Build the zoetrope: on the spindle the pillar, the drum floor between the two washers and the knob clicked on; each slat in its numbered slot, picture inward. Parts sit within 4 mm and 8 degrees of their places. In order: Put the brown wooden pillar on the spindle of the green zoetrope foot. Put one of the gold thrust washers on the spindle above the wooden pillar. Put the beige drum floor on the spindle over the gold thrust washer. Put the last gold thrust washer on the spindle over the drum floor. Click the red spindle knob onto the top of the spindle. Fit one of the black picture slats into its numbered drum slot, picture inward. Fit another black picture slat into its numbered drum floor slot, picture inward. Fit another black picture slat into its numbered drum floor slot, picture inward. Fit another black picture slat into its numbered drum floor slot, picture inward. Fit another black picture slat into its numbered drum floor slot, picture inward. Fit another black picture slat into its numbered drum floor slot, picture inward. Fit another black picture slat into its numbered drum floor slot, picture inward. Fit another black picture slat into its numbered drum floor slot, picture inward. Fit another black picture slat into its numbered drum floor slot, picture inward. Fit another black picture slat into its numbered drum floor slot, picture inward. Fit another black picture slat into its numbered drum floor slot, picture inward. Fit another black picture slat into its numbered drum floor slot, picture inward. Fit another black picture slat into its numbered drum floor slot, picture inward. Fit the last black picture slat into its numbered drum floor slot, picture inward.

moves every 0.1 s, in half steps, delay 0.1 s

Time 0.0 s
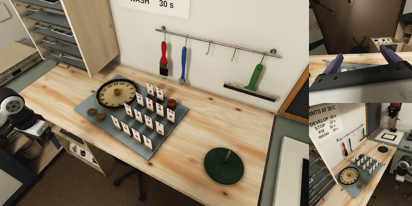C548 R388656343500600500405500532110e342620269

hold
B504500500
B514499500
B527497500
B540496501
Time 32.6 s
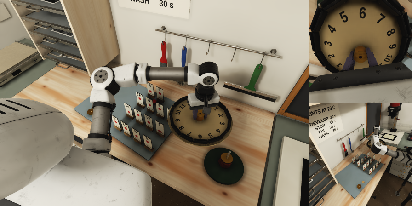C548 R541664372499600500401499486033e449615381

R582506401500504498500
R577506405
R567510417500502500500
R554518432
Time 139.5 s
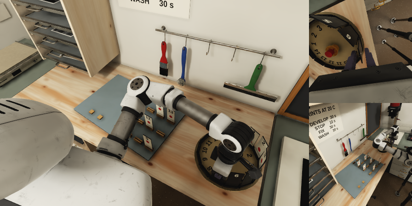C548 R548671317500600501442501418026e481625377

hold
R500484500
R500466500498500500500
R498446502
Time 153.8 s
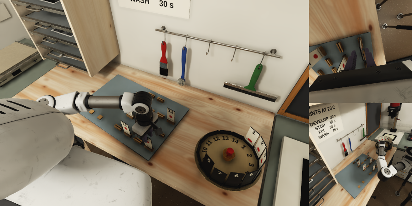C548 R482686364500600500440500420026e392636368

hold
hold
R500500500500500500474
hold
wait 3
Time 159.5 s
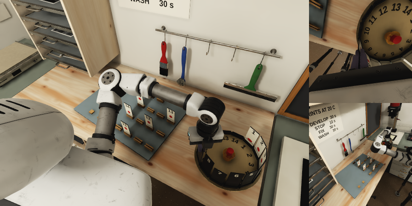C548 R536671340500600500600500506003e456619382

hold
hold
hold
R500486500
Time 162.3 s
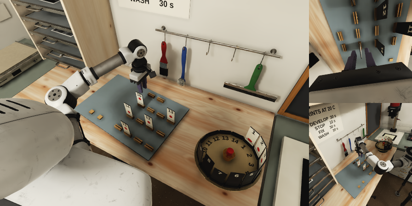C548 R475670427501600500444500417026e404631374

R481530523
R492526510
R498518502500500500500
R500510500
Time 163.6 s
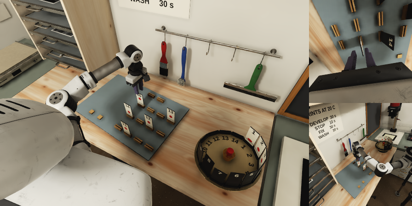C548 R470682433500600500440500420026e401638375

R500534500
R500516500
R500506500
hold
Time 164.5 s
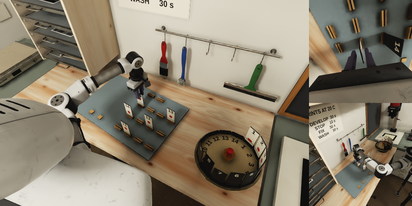C548 R470688432500600500440500420025e401640375

hold
hold
hold
hold
R500484500
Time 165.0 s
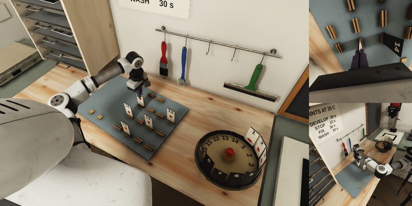C548 R470688432500600500440500420002e401640375

R500466500
R505442493500498500500
R514426482500492500500
R536426459500480500500
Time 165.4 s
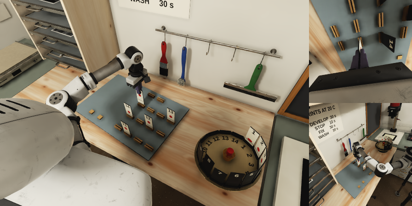C548 R470679431500600500441500419002e402637375

R557436436500468500500
R570454419500450500500
R576468409500436500500
R579480406500428498500
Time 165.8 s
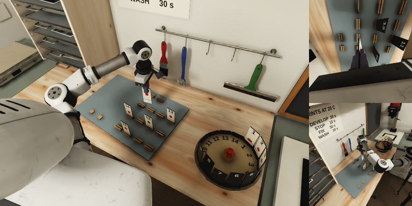C548 R483666417500600501468501405002e405627374

R579484406498426498500
R579488406498424498500
R579488406500424498500e548458504
R579488406500424500500e556476512
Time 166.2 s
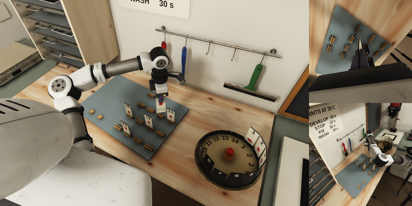C548 R500663396500600501522501403002e412618375

R579486406500424500500e566496522
R580488408500422498500e572496521
R580488408500424498500e580498519
R580490408500434498500e587498515
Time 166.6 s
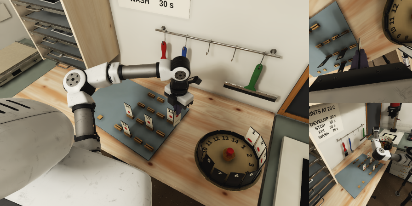C548 R517660376500600501571501430002e426615378

R581492412500446500500e593500512
R571496423500462500500e585494503
R557504436500476498500e567492497
R537514457500488498500e548510504
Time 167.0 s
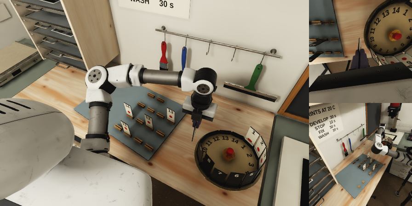C548 R533659358499600501591501459002e446614380

R523522474e536532512
R512524489e519530512
R503520497
R498510500
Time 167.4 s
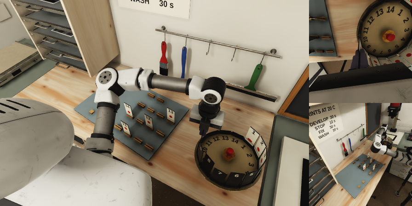C548 R538663353500600500592500462002e454618381

R498504500
R500502500
hold
hold
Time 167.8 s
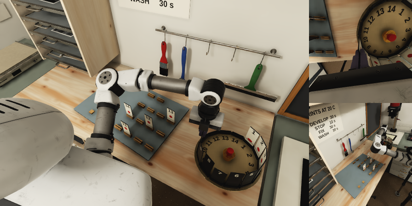C548 R538664353500600500592500462002e453618382

R500500500
R500504500
R498510500500498500500
R498512500
R500512500
R500510500
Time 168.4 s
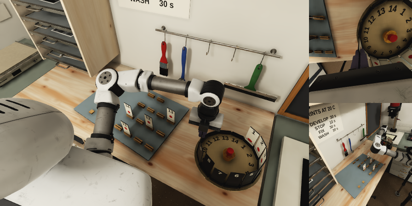C548 R538666353500600500593500463002e453619382

R500510500
R500512500
R500512500
R500510500
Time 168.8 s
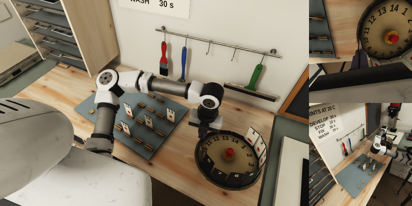C548 R538668353500600500593500463002e453620382

R500508500
R500508500
R500506500
R500504500500500500524
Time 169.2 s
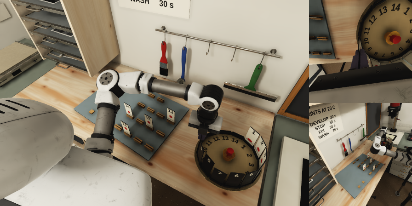C548 R538671353500600500593500463002e453621383

hold
hold
hold
hold
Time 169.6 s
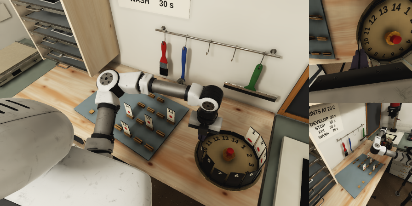C548 R538671353500600500593500463005e453621383

hold
hold
hold
hold
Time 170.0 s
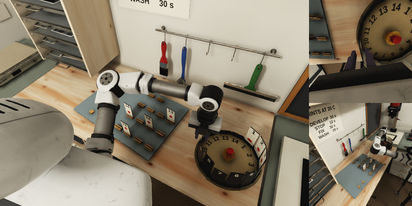C548 R538671353500600500593500463026e453621383

hold
R500486500
R500468500498500500500
R496444501498502500500
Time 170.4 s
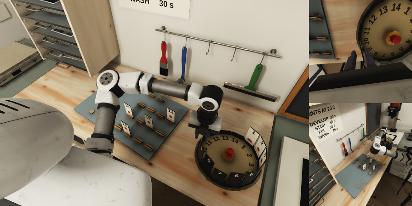C548 R538669353500600500593500463026e453620382

R489430505500506500500
R466436512500514500500
R441456520500524500500e447504502
R414480530500544500500e422532509
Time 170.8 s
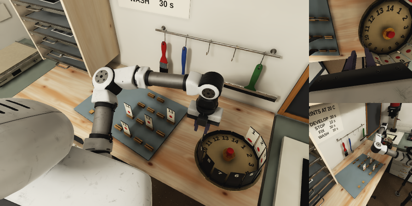C548 R532656354500600500590500456026e446616381

R399502535500562500500e400534504
R395516536500570502500e387518491
R399522533500574502500e384506477
R402524530498576502500e386506468
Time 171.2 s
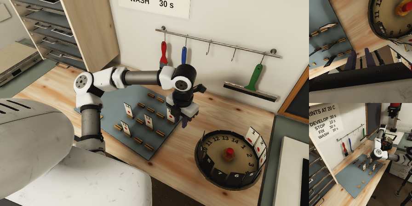C548 R514656361500600500566500425026e429621381

R402524530498576502500e386508460
R402524530500576500500e390508451
R402526530500576500500e395510444
R403526532500576502500e400514439
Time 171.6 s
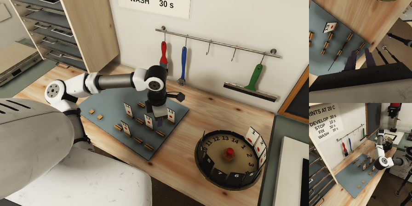C548 R490662369500600500508500400026e399624369

R404526536498574502500e409514434
R403526540498570500500e416514429
R403528544500564500500e424516429
R413530542500546502500e443512439
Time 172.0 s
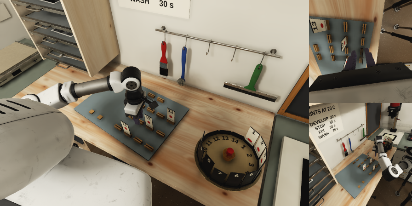C548 R469668377500600500457500410026e380627354

R430530536500528502500e459520456
R456532524500514500500
R476532514500506500500
R489526507
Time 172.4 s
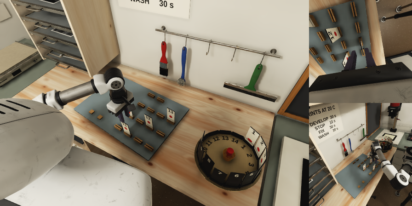C548 R456674383500600500441500420026e374631348

R497520503
hold
R502504500
hold
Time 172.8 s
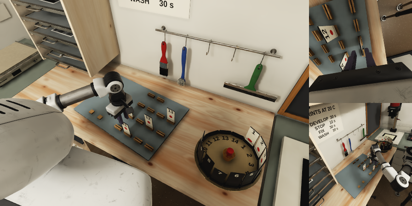C548 R455678384500600500440500420026e373634348

hold
hold
R500512500
R500526500
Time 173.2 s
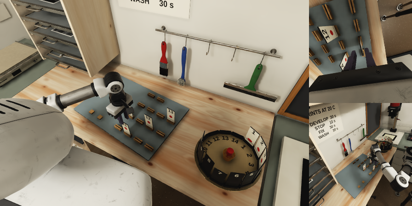C548 R455678384500600500440500420026e373634348

R500538500
R500542500
R500532500
R500518500
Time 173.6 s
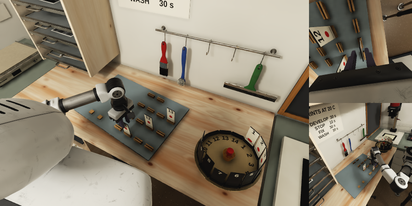C548 R455686384500600500440500420026e373637348

hold
hold
R500500500500500500474
hold
hold
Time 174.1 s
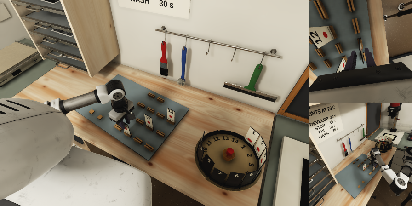C548 R455688384500600500440500420026e373639348

hold
hold
hold
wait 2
R500484500
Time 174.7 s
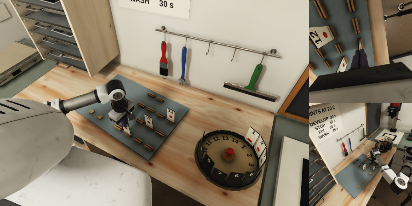C548 R455688384500600500440500420002e373639348

R502468500
R508448498
R521436495500496500500
R555438490500486500500
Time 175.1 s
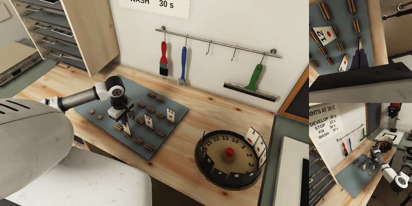C548 R456679384500600500440500420002e375633349

R588448482500474500500
R610460477500456500500
R617468476500442500500
R621474475500434500500e600454563
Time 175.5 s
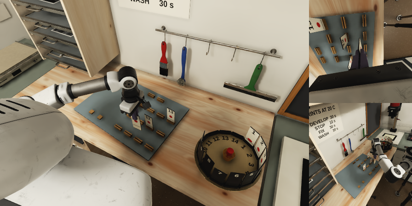C548 R476669380499600500462500407002e391618361

R624478476502430500500e608482570
R624482478502428498500e613496567
R622480479500428498500e619494555
R622480479500430498500e623498546
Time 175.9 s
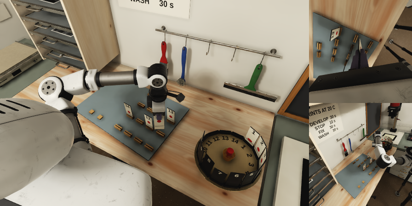C548 R499664375499600500507500400002e410616372

R624480476502432500500e626496533
R621480475502440500500e627502525
R615482472502450498500e617496510
R598492472502466498500
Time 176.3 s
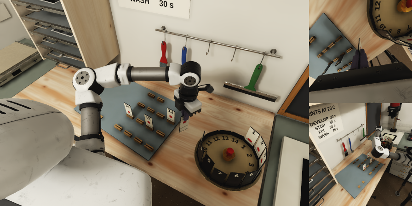C548 R526660370499600500553500415002e438615380

R581500476502482498500
R556512483500492498500
R531524491
R514524497500500500500
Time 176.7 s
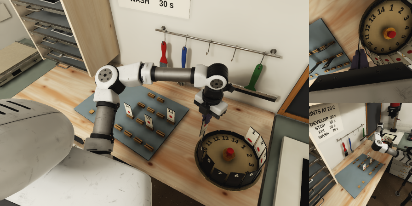C548 R544660364500600500567500426002e456613379

R504518499
R500510500
R498506500
hold
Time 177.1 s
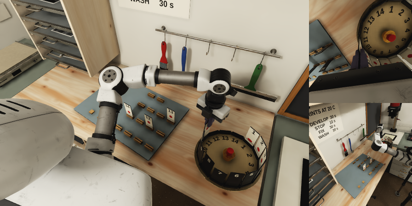C548 R546664364500600500567500426002e457615380

hold
hold
R500502500
R498506500
R498510500
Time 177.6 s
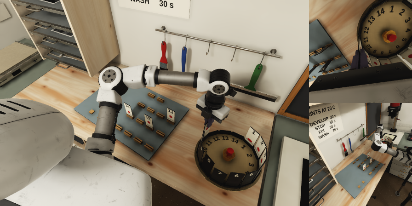C548 R545665364500600500567500426002e457615380

R498512500
R500512500
R500512500
R500512500
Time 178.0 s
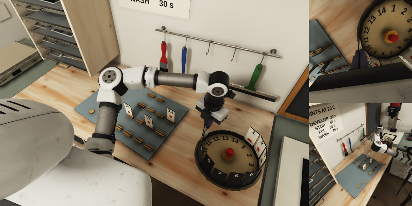C548 R545667364500600500567500426002e457616380

R500510500
R500512500
R500512500
R500508500
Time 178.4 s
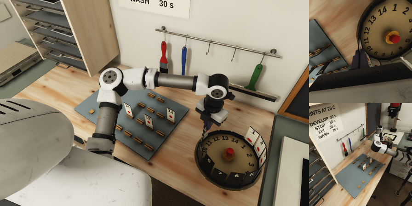C548 R545670364500600500567500426002e457617381

R500506500
hold
R500504502500500500524
hold
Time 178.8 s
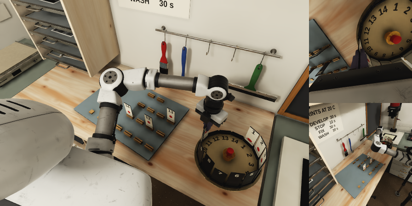C548 R545671364500600500567500426002e457618381

R498500500
hold
hold
hold
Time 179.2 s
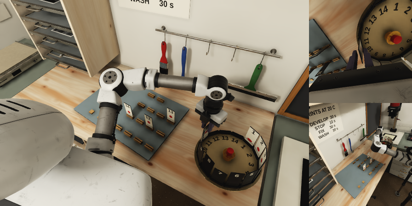C548 R545671364500600500567500426026e457618381

hold
hold
hold
hold
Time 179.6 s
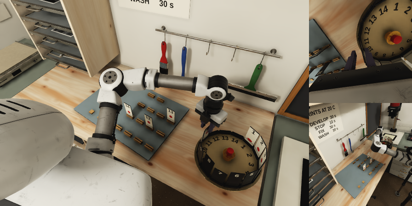C548 R545671364500600500567500426026e457618381

R502486500
R500466500
R496442501500502500500
R487428505500506500500
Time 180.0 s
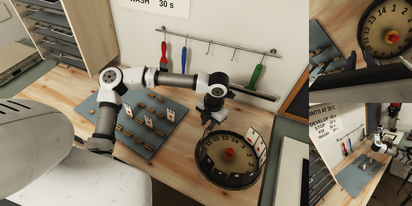C548 R545666364500600500567500426026e457616380

R464438514500516500500
R438460526500528500500
R414490536500548500500
R399512541500566500500
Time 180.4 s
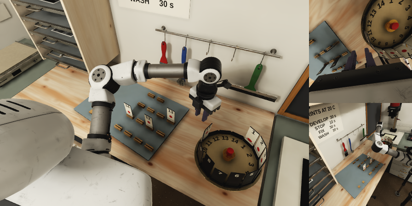C548 R535654368500600500554500416026e449612379

R395524542498574502500e403562516
R397528544500578502500e400550502
R398532546500578500500e396530485
R398532548500576502500e397514472
